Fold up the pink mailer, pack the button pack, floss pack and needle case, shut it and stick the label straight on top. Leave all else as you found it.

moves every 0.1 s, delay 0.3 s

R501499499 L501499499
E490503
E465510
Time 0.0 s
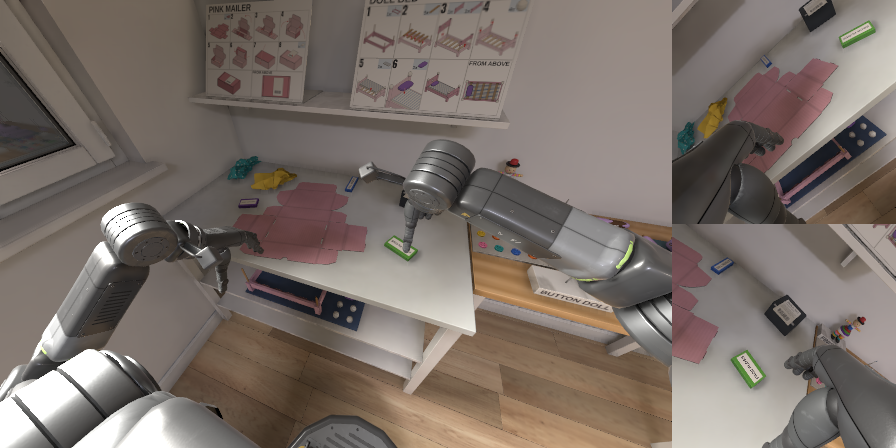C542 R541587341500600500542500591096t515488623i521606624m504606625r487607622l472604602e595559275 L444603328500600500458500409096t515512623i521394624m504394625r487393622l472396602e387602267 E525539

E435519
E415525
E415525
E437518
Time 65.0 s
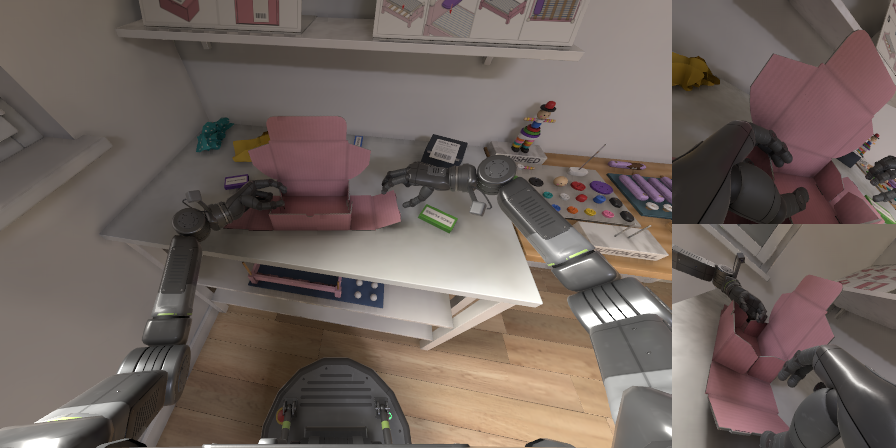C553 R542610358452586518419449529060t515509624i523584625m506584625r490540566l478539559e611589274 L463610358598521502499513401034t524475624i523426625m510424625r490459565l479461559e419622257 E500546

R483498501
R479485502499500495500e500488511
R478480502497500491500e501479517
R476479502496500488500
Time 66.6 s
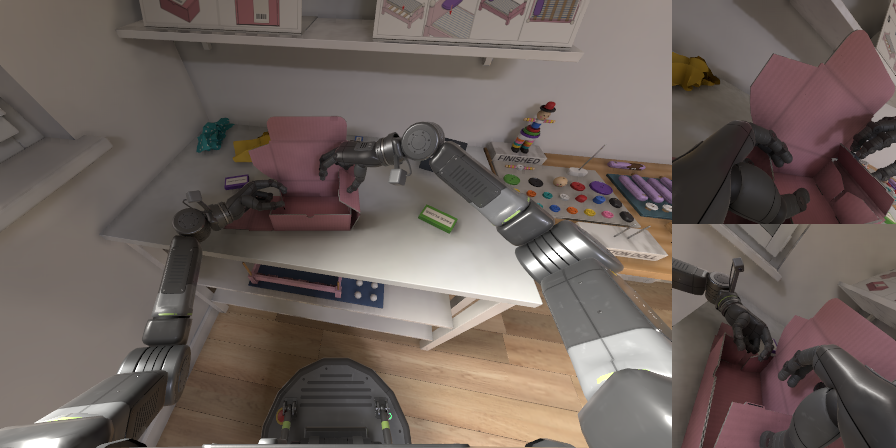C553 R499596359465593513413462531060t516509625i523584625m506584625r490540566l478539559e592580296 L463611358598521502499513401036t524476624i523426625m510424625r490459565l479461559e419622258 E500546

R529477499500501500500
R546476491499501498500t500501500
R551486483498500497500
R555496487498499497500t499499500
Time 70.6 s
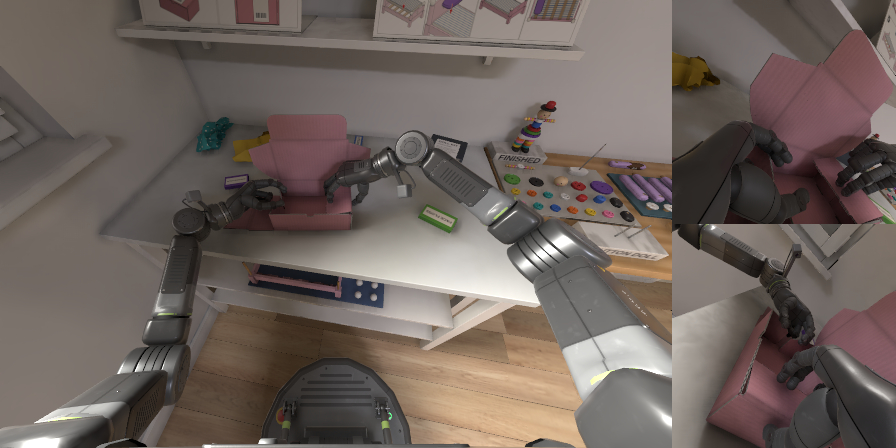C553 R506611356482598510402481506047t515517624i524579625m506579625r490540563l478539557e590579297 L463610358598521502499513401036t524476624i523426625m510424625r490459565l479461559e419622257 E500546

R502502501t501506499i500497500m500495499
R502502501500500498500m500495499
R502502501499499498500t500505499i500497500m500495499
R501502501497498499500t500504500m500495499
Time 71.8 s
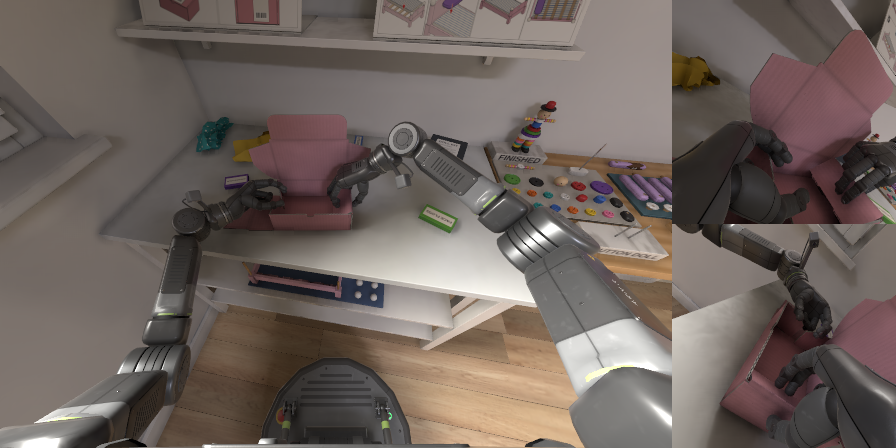C553 R508613356488599501401488500030t515526624i524571625m506570625r490540563l478539557e586577299 L463610358598521502499513401036t524476624i523426625m510424625r490459565l479461559e419622257 E500546

R501501501t500505499m500495499r500501499
Rt501507499i499497499l500500499
Rt501508499i499496499m500495499r500501498
R500500501t500508498i499496499m500494498l501501498
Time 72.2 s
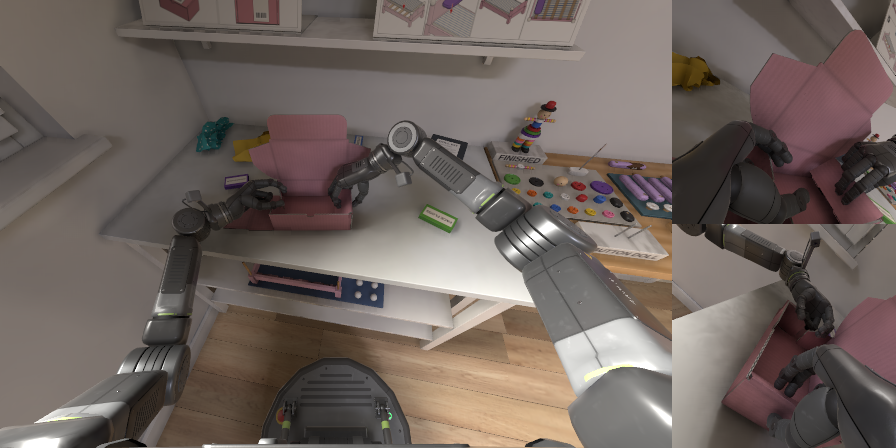C553 R509614356489599500401489500026t515528623i524569625m506569625r490540563l478539557e585577300 L463610358598521502499513401036t524476624i523426625m510424625r490459565l479461559e419622257 E500546

Rt500509498i500496500r500500498
Rt501511497i500496499m500494498
Rt501512497i500495499m500494499l500500499
R499500500t501513496i500495499m500494499r499500499
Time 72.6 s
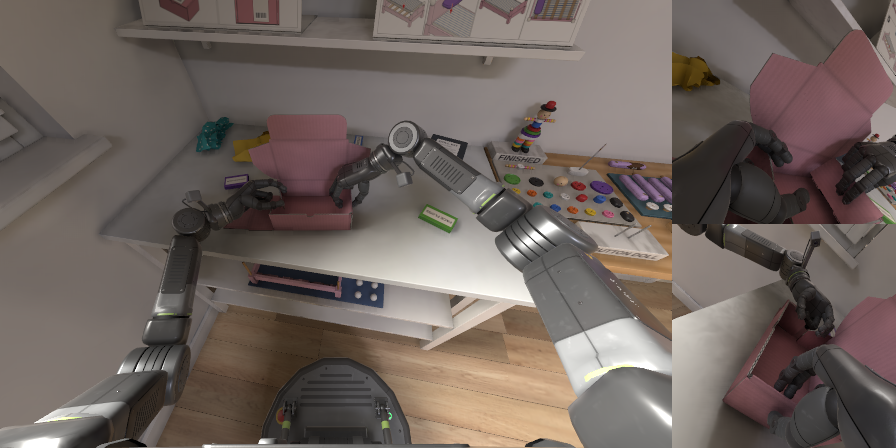C553 R509614356489599500401489500020t516531623i523566625m506565624r490541561l479540555e585577300 L463610358598521502499513401036t524476624i523426625m510424625r490459565l479461559e419622257 E500546

Rt501514496i500495499m500494498
Rt501515495i499495499m500493498
Rt501516495i499495499
Rt501518494i499494498m499492497
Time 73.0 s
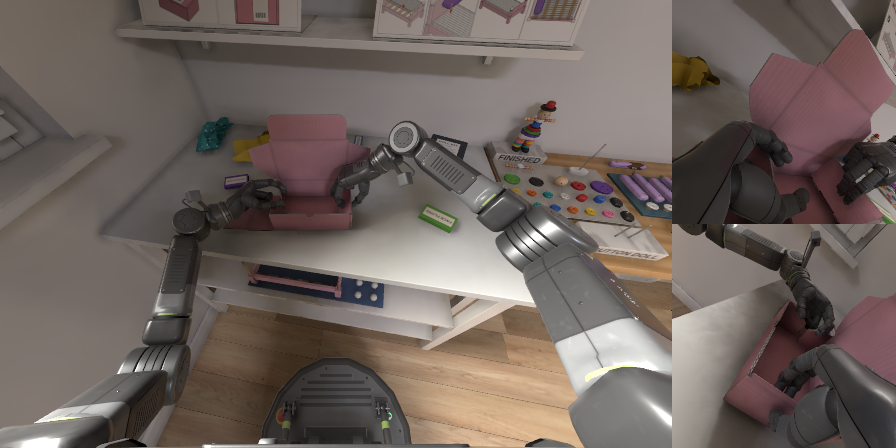C553 R509614356489599500401489500015t516533623i523563624m506563624r490541560l479540554e585577300 L463610358598521502499513401036t524476624i523426625m510424625r490459565l479461559e419622257 E500546

Rt501519493i499493498m499491497r500501499
Rt502520493
Rt502521492i499492498m500490496l500501499
Rt502522492
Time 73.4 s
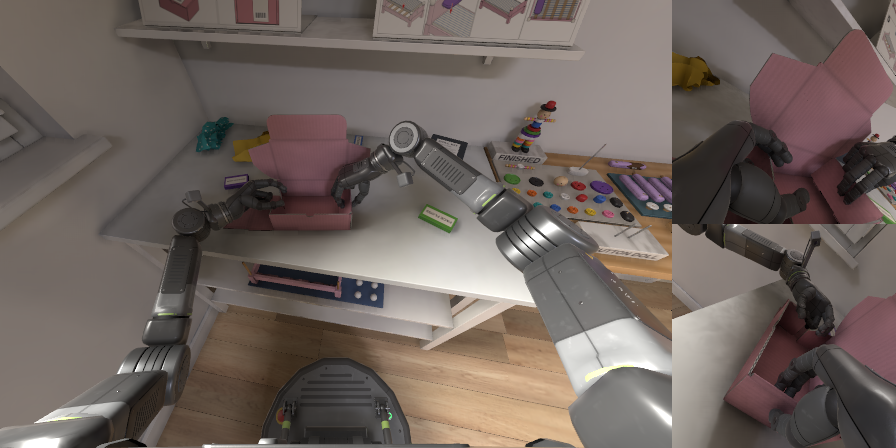C553 R509614356489599500401489500014t515533623i523562624m506562625r490541559l478540554e585577300 L463610358598521502499513401036t524476624i523426625m510424625r490459565l479461559e419622257 E500546

R497500501t502523491r500500499
Rt502524490i499491497m499489495
Rt503525490l501500499
Rt503526489m499488495
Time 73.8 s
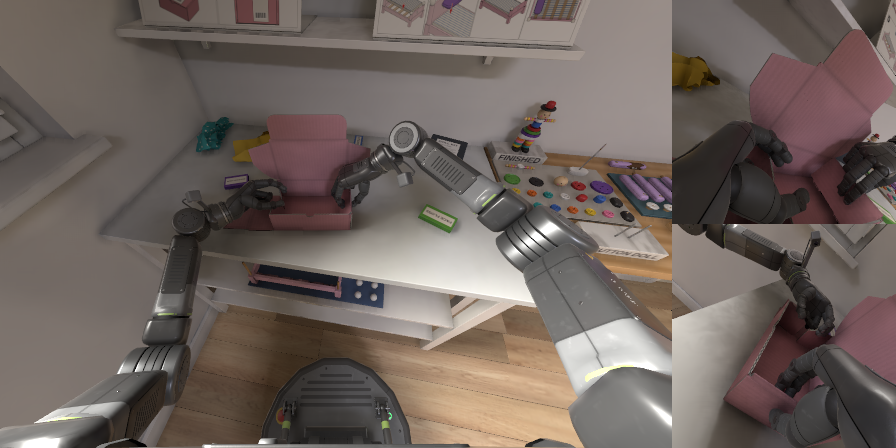C553 R509614356489599500401489500013t515533623i523561625m507561625r490542559l478541553e585577300 L463610358598521502499513401036t524476624i523426625m510424625r490459565l479461559e419622257 E500546

Rt503527488i499490496m499488494r500501499
hold
Rt503529487i498489496m500487494r500501499l500500499
hold
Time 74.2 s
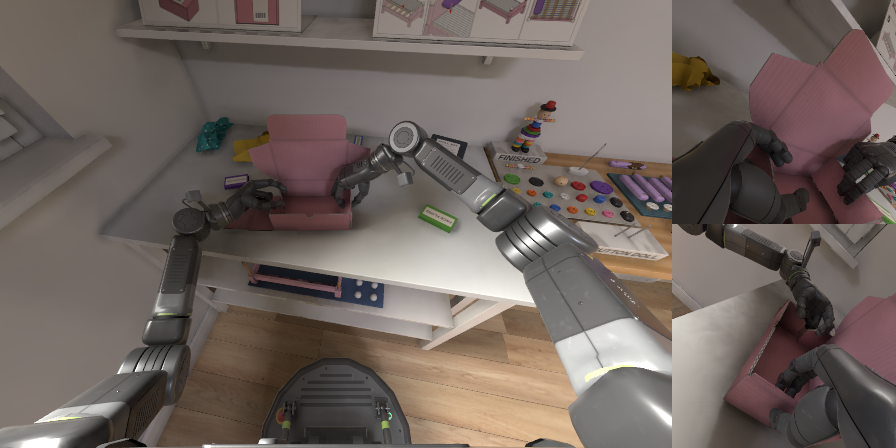C553 R509614356489599500401489500012t515534623i523561624m506561625r490542558l479541552e585577300 L463610358598521502499513401036t524476624i523426625m510424625r490459565l479461559e418622257 E500546

R498501501500500498500t503530486m499486493r500500499
R499502501500500496500e499493503
R500504501500500494500
R502506502500500493500
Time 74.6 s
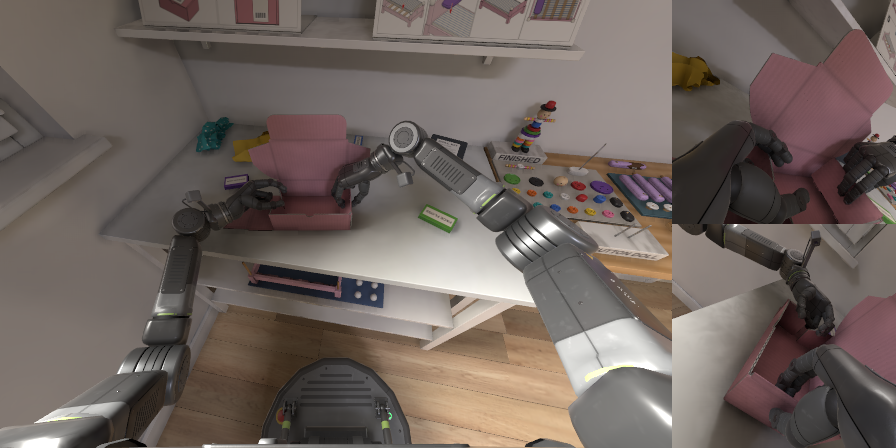C553 R509614356489599500401489500012t515534623i523561624m507561625r490543557l478541551e585577300 L463610358598521502499513401036t524476624i523426625m510424625r490459565l479461559e418622257 E500546

R502509502500500493500t503528487l500501500
R503512502500501494500
R503516502500501496500
R503519502500500496500t503525489
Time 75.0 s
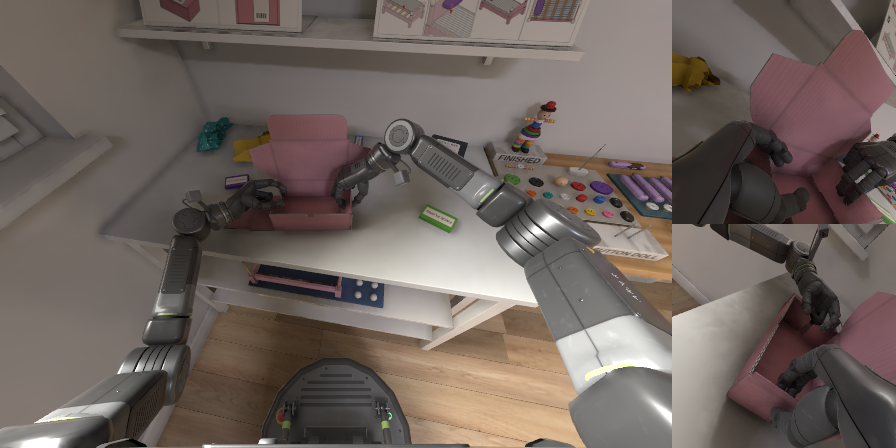C553 R510614356497600500400497499010t515536622i523561624m505561624r490543556l478541551e585574301 L463610358598521502499513401035t524475624i523426625m510424625r490459565l479461559e419622258 E500546

R502520502499500496500i499488496
hold
R502519502
hold
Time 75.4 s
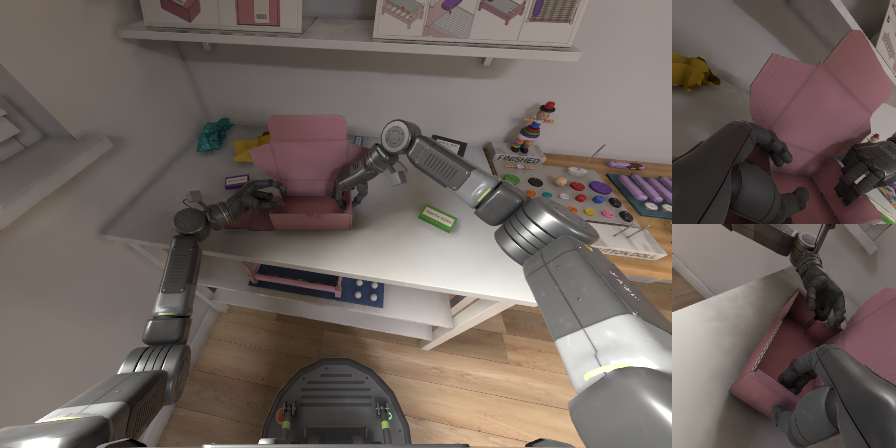C552 R510615357501600502400501499007t515538621i523560624m505560624r490543556l478542551e584574302 L463611358598521502499513401035t524474624i523426625m510423625r490459565l479461559e419622258 E500546

hold
hold
hold
R503519502t503519493i499493498m500491497
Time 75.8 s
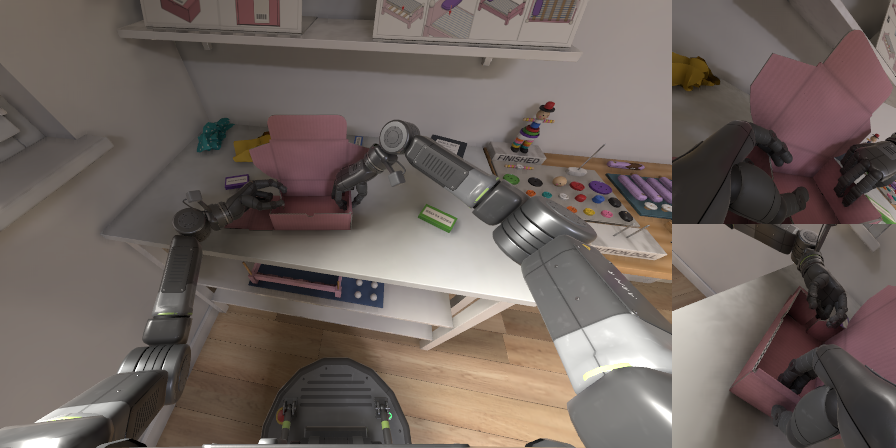C552 R510616357502600501400502499006t515538621i523559623m505559623r490543556l478542551e583574303 L463610358598521502499513401035t524474624i523426625m510423625r490459565l479461559e419622259 E500546

R503520502t502516495i499495499m501493498
R503521502t502513496i499496499m501495499
R503520501499501497500t501511496i500497499
R504521501t501511497i500498500m500497500
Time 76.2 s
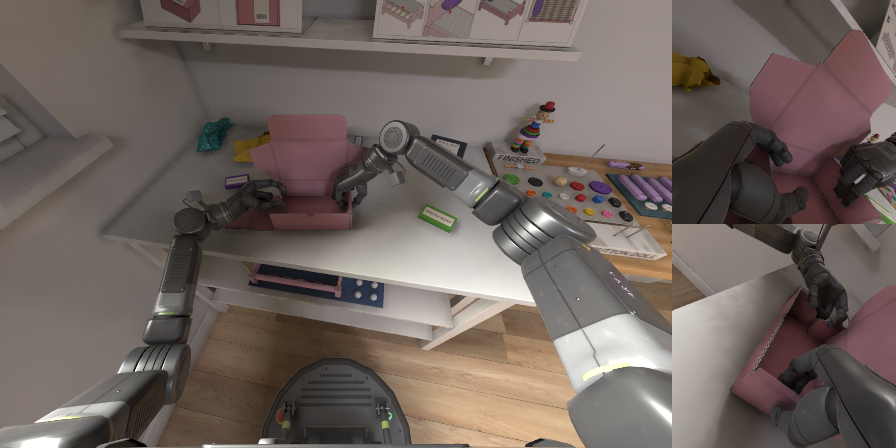C552 R510617357502600501400502499006t516538622i523558623m506558622r490543556l478542551e583574303 L463610358598521502499513401035t524474624i523426625m510423625r490459565l479461559e419622259 E500546

R505522501t501510497r500500501
Rt501509498i500499500
Rm499498499
Rt500509497
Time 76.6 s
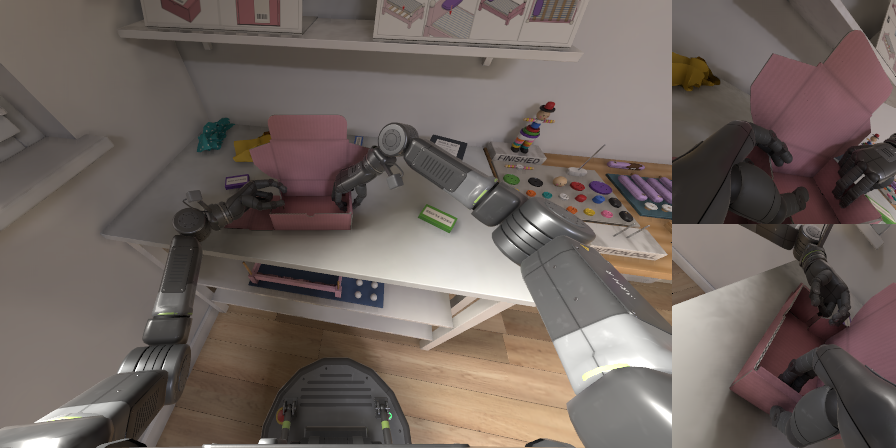C552 R510618358503600503400503499007t516536623i523558624m507558623r490543554l478542551e583574303 L463610358598521502499513401034t524474624i523426625m510423625r490459565l479461559e419622259 E500546

Rm500498500
hold
R506521500496501499500
R506523500
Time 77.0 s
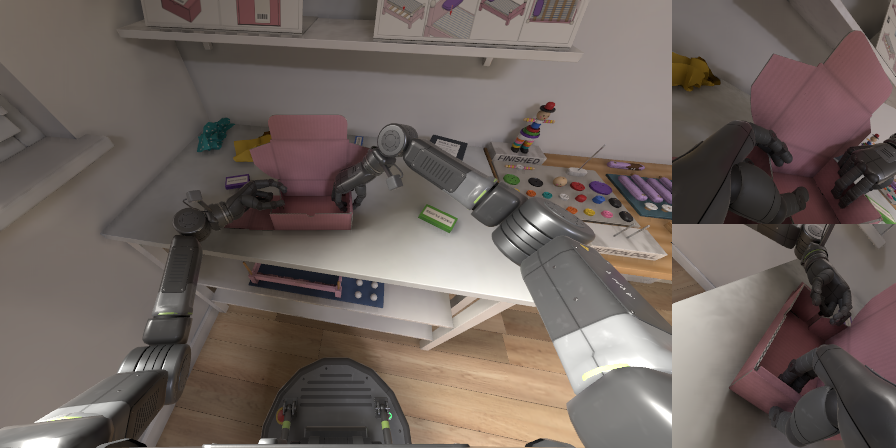C552 R510618358504600504400504499008t516535623i523558624m506558623r490543554l478542551e583574303 L463610358598521502499513401035t524474624i523426625m510423625r490459565l479461559e419622259 E500546

R507524500
R507525500t500509498
R507526500
hold
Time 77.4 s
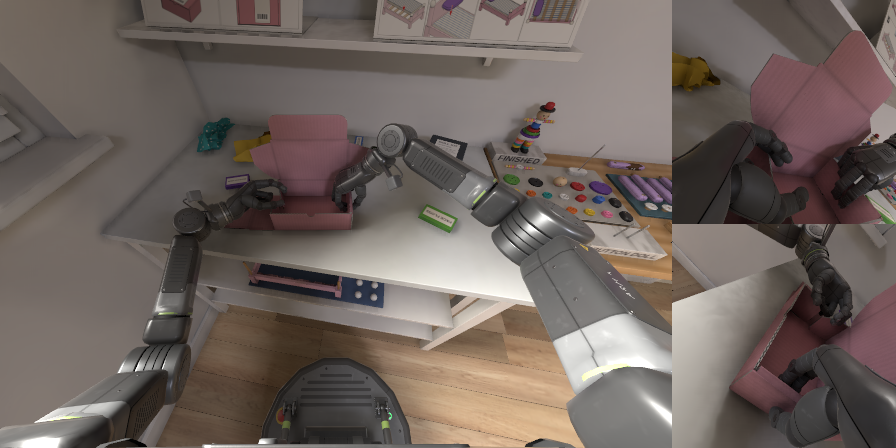C552 R510618358504600504400504499008t516535623i523558624m506557623r490543553l478542551e583574303 L463610358598521502499513401035t524474624i523426625m510423625r490459565l479461559e419622259 E500546

hold
Rt500510497
hold
Rt500508497i500501500m499500500
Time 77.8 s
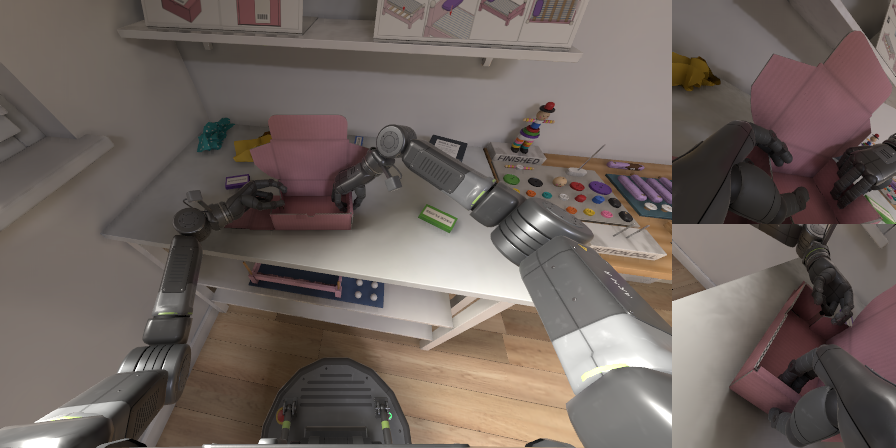C552 R510618358504600504400504499008t516534624i523558624m506557623r490543553l478542551e583574303 L463610359598521502499513401035t524474624i523426625m510423625r490459565l479461559e419622259 E500546

Rt500506498i500502500m500501500
Rt500504499i500503501m500502501
Rt500503499i500503501m500502501
Rr500500504l501499500
Rt499502499m500501500r500500505l501499501
Rt499502500i500501500m500501500r500499506l501499502
Ri500501500m500501500
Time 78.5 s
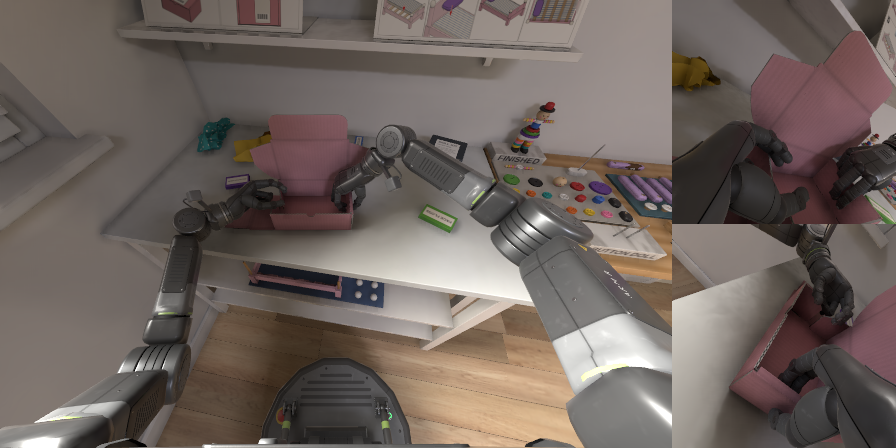C552 R510619358504600505400505499012t516533623i523561625m506559624r490543552l478542551e583574303 L463610359598521502499513401035t524474624i523426625m510423625r490459565l479461559e419622259 E500546

Rr499499507
R501501503500500500500l500500501 L501501503500500500500
hold
Ri500499500m500499500r500500505l501500501
Rt499503499
hold
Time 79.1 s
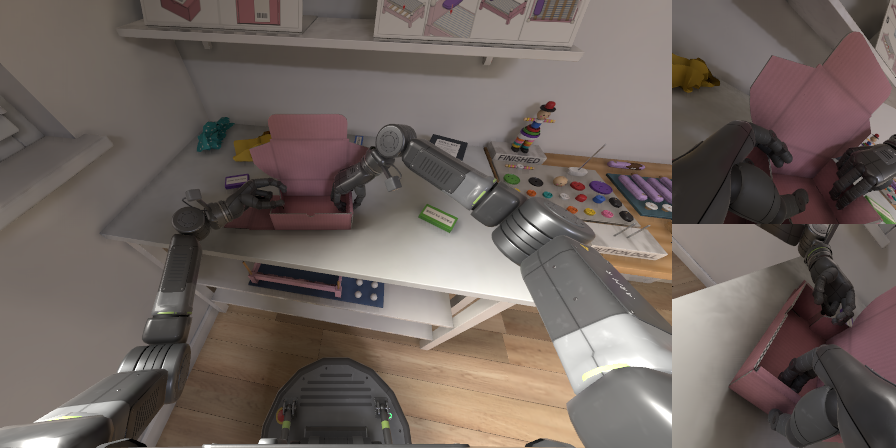C553 R510617358505600507400505498014t516532624i523562625m506561624r490541557l478541553e583574302 L463609358598521502499514401037t521477624i523426625m508425625r490459565l479461559e419621258 E500546

hold
R506517497495501500500 L501515497497500500500
R510527496493502499500 L502523495495500500500
R511529495493502498500r500499504l500499501 L502523495
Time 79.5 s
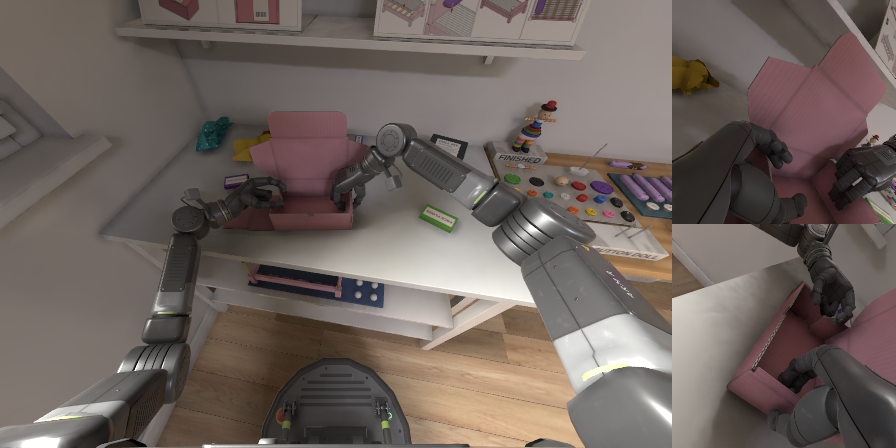C553 R510618357504600506400504499014t516532624i523562625m506561625r490542558l479541554e583574301 L463609358598521502499514401038t519479625i523426625m507425625r490459565l479461559e419621258 E500546

R511528496
hold
hold
L503519500
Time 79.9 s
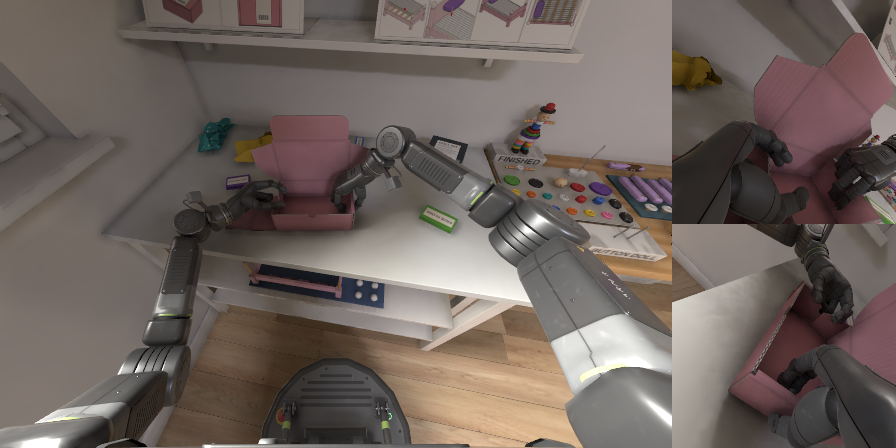C552 R510619358504600503400504499016t514530624i523562625m506560624r490543555l478540554e583575303 L463611358598520502500512401034t525474624i523426625m510423625r490459565l479461559e420622258 E500546

hold
R510524499t502513497i500496499m500496499
R509522499t503524492i499491497m500491496
R508519499t505535485i498486495m499486493r500500504l501501498
R507517499r500500503 L502519500
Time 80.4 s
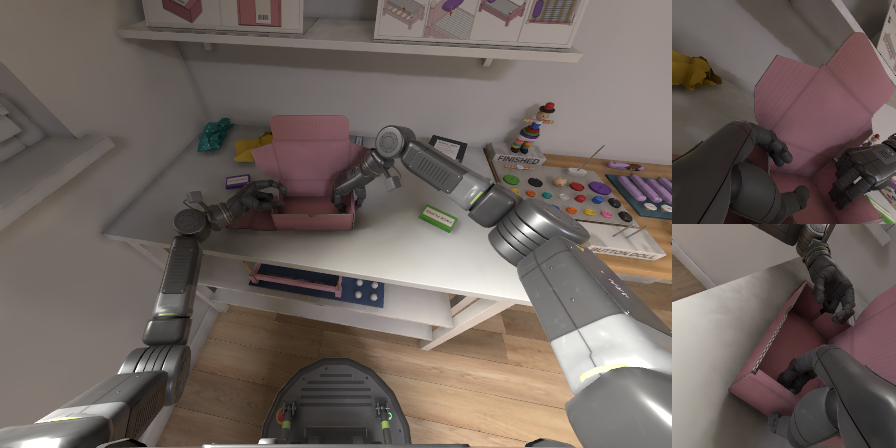C552 R510619358505600503400505499016t514530624i523562625m506560624r490542554l478540555e582575303 L463611358598521502500513401034t526474624i523426625m511423625r490459565l479461559e420622259 E500546

R506516499r500500502l501501498
Rt505534484l500501498
hold
Rr500500502
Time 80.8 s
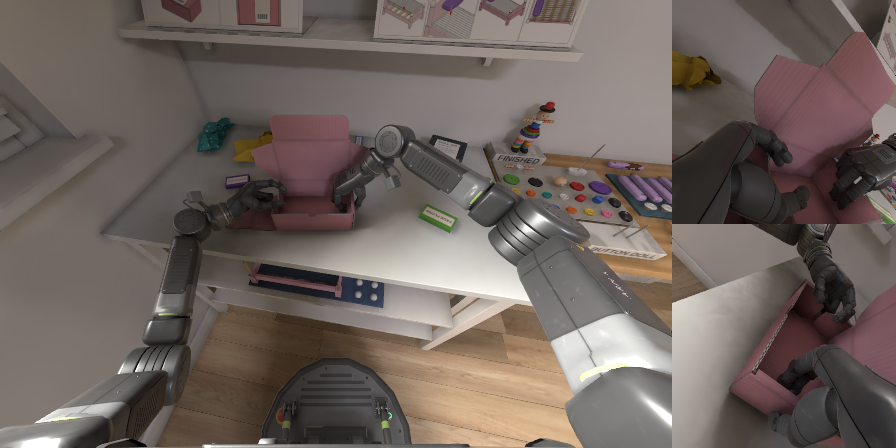C552 R510619357506600502400506499012t514532624i523558624m505558624r490543554l478541553e582575303 L463611358598521502499513401034t526474624i523426625m511424625r490459565l479461559e419622258 E500546

hold
Rt504531487i499490496m500489495l500500499
R507518500t503524492i499494498m501493497r500500501
R507520500t503519494i499497499m501495498
R507522500t502515496i499499500m500497499
R508523500t502513497i500499500m500498500
R508524500t502511497i500501500m500499500
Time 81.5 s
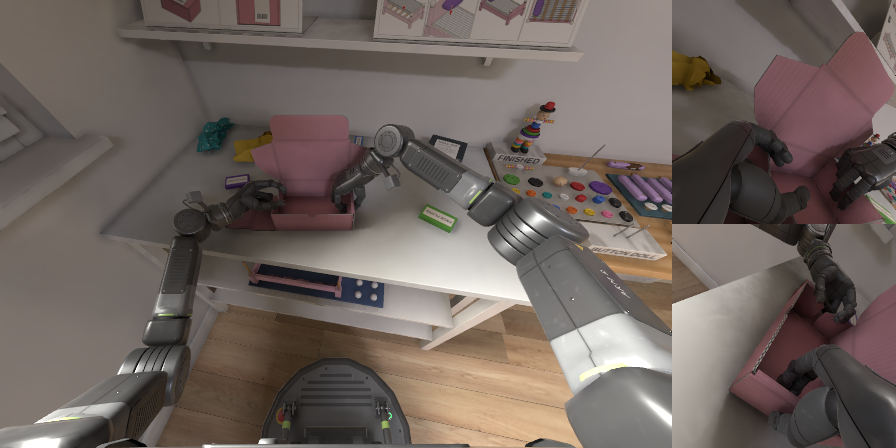C552 R510619357506600502400506499012t514531624i523558624m506557624r490543554l478542551e582575303 L463611358598521502499513401034t526474624i523427625m511424625r490459565l479461559e419622258 E500546

Rt501510498r500500502
Rt501509498i500502500m500501500r500500503l501500501
Rt501509498
Rt501508498r500499505l501500502
R509521499t502516496i500497500m500497499r500499506l501499502
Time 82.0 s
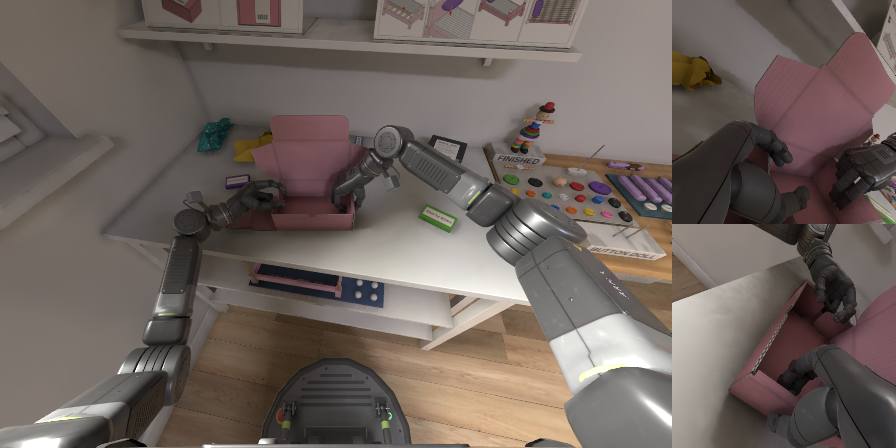C552 R510620358506600502400506499014t515529625i523559624m506557624r490543553l478542551e581575303 L463611358598521502500513401034t526474624i523427625m511424625r490459565l479461559e419622259 E500546

R508518499t503527490i499491497m499491496
R508515499t504535485i498488495m499487494r500500505
R507513499r500500503l500501499
R507510499t504535485i499489496
R506507499496502502500
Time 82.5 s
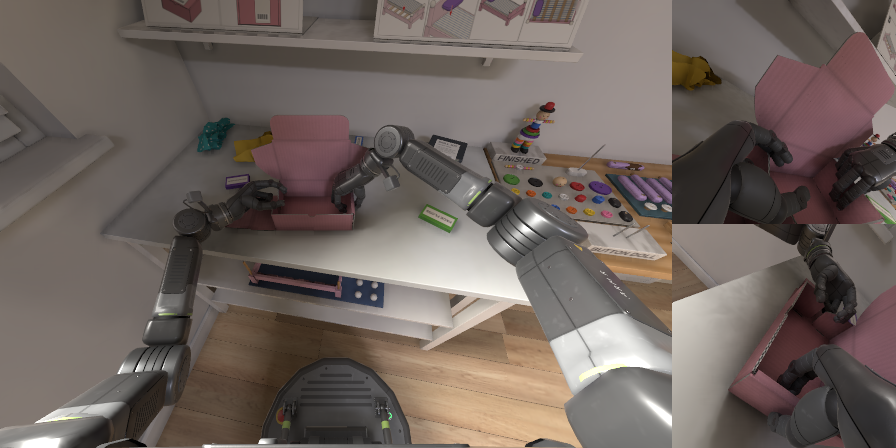C552 R510619358506600502400506499012t515530624i523558624m506557624r490543553l478541553e581575303 L463611358598521502499513401034t526474624i523427625m511424625r490459565l479461559e419622258 E500546

R506506499r500500502l500500499
hold
hold
hold
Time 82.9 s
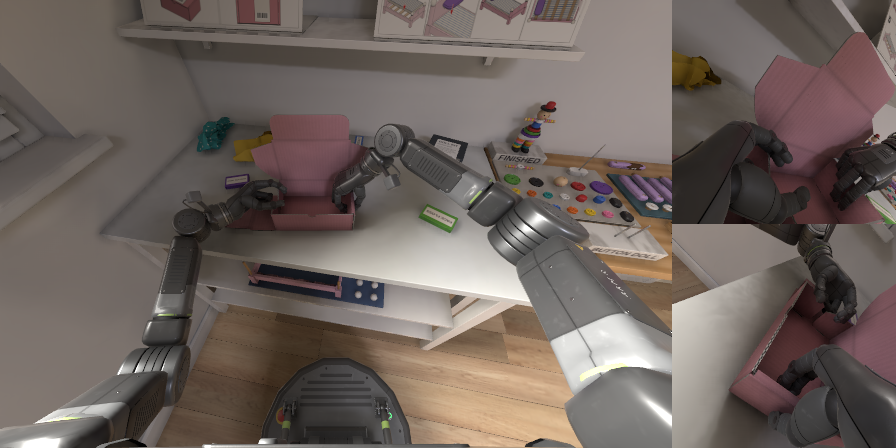C553 R510619357506600501400506499011t514531625i523557624m506557624r490543554l478542552e582574303 L463611358598521502499513401034t526475624i523427625m511424625r490459565l479461559e419622257 E500546

R506505500t504527489i498493497m500492496
R506503500497502503500t503520493i499497499m500495498
R505502500497502504500t502516495i500499499m500497498
R505501500t502513497i500499500m500498499
R505500500498502503500t502510497i500501500m500499499
R504499500498502503500t502508497
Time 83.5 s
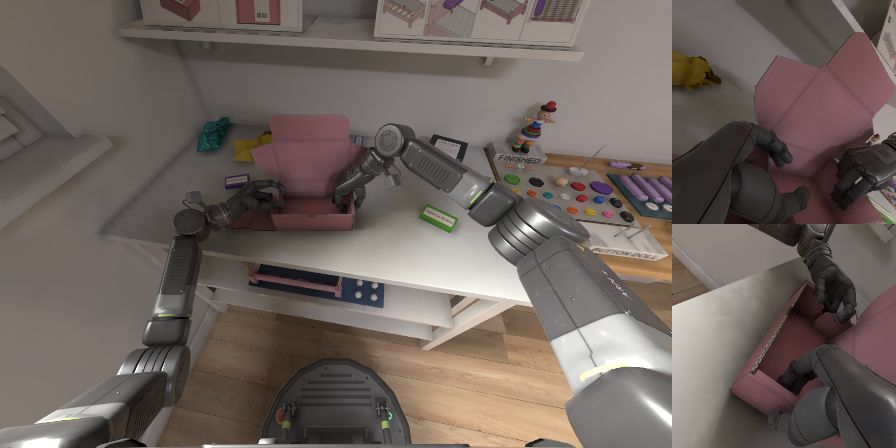C553 R510619356506600501400506499011t514531625i523557624m506557624r490544554l478541551e582575302 L463611358598521502499513401034t526475624i523427625m511424625r490459565l479461559e419622257 E500546

Rt502506498m500499499r500499501l501500501
R502501501499501502500t502504499r500498502
Rr500498503l501499502
Rt501503500i500500501l501499502
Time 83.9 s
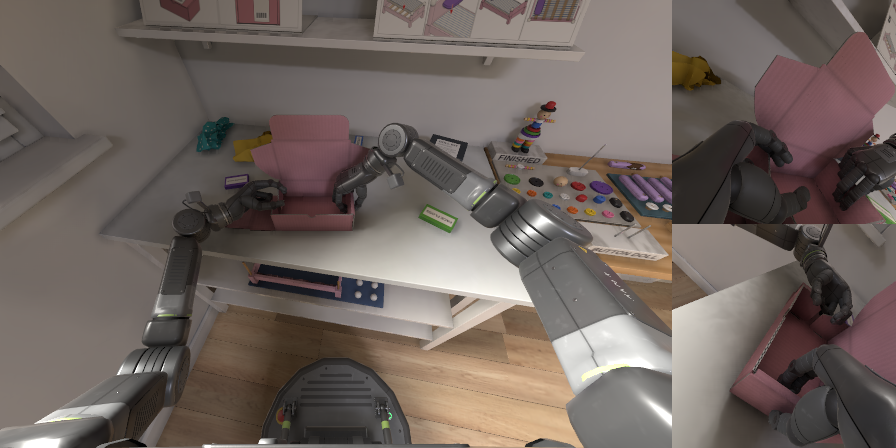C553 R511618356503600500400503500012t514533624i523559624m507559625r490544556l478541551e583575302 L463611358598521502499513401034t526475624i523427625m511424625r490459565l479461559e419622257 E500546

Rt501502500r500499503
Rt501509497i500497499m499495498r500499503l500500502
R502503502t502521492i499492496m499489495l500500501
Rt504532486i498486494m499484492r500500501l500500499
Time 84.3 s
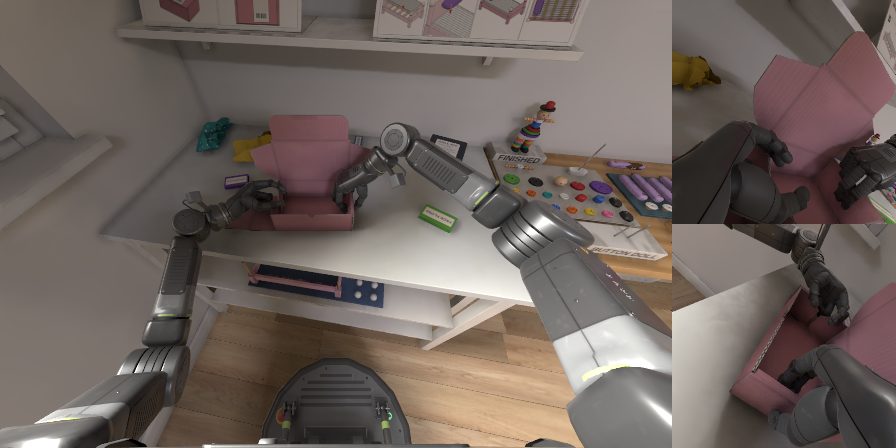C553 R511617356502600500400502500012t515533624i523560625m507559625r490542558l479541553e583575302 L463611358598521502499513401034t526474624i523427625m511424625r490459565l479461559e419622257 E500546

R502504502t504531486r500501499l500501498
Rt504531485m498486493
R502504502t504532485r500500498l500501498
hold
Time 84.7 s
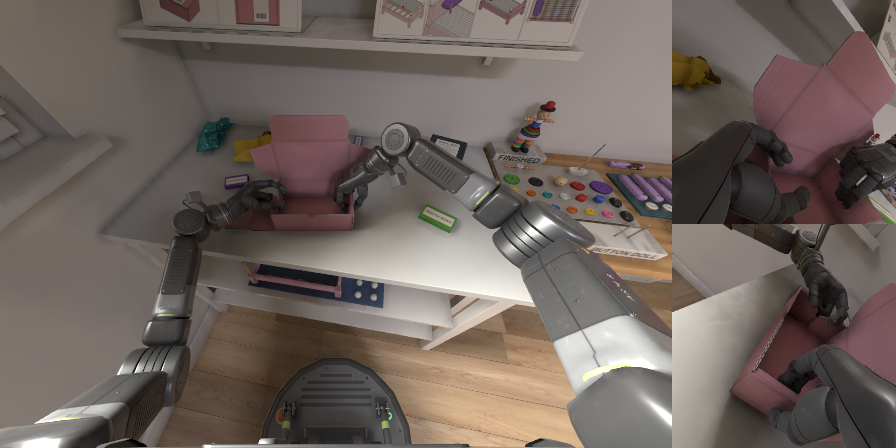C553 R511617356501600500400501500004t515536624i522555623m507554623r490543558l478540554e583575301 L463611358598521502499513401034t526474624i523427625m511424625r490459565l479461559e419622257 E500546

Rt504531485m501487493
R502504503
hold
hold
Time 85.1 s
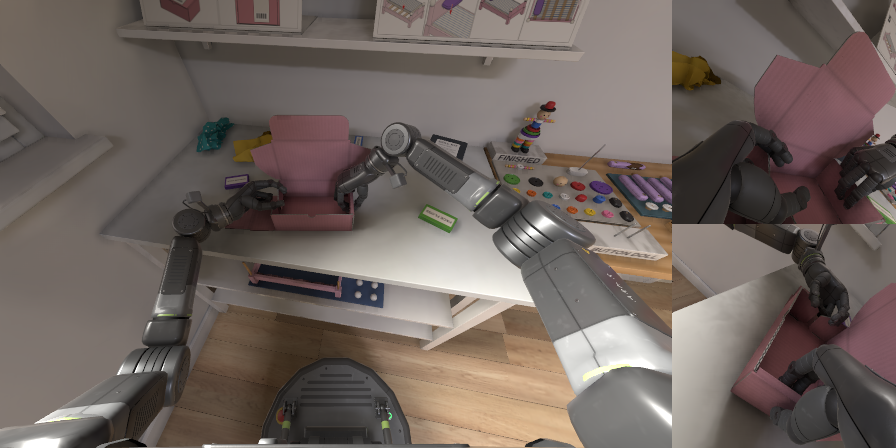C553 R511617356502600499400502500004t515536624i522555623m504555623r490544556l478542552e583575302 L463611358598521502499513401034t526474624i523427625m511424625r490459565l479461559e419622257 E500546

R503507502t503529486i499491497e502499500
R503511502t502526488i499493498m498488494
R504515502499501499500t502524489i499494498m498489494
R505518502t502523490m498490495
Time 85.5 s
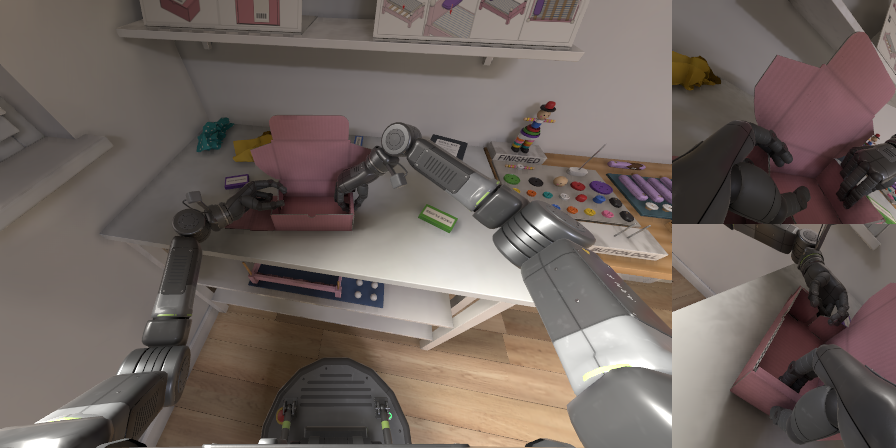C553 R511617356501600500400501500004t515536624i523555623m507555623r490544556l478542551e584575302 L463611358598521502499513401034t526474624i523427625m511424625r490459565l479461559e419622257 E500546

R505522502498501498500m499492496
R506525502t502522491
R507525502m500493497
hold
